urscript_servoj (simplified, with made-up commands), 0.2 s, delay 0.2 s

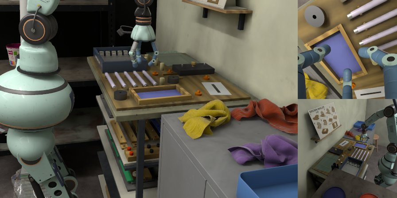R joints 18 11 121 1 44 -52, 371 -120 140, 0 -1 -100, 83 55 -1, 54, tips 0 -42 147, 27 16 147, -27 16 147. Torso joints 315. Base. Camera -3 -1356 495, 29 88 -37, 95 -30 3
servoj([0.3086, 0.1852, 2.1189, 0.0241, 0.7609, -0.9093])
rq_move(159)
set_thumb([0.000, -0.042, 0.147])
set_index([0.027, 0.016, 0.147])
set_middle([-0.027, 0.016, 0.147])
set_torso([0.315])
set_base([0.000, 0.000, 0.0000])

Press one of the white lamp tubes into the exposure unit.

servoj([0.1189, 0.3017, 2.0633, 0.0122, 0.6912, -0.4006])
rq_move(200)
set_thumb([0.000, -0.030, 0.145])
set_index([0.016, 0.009, 0.144])
set_middle([-0.016, 0.009, 0.144])
set_base([0.000, 0.000, -0.0001])
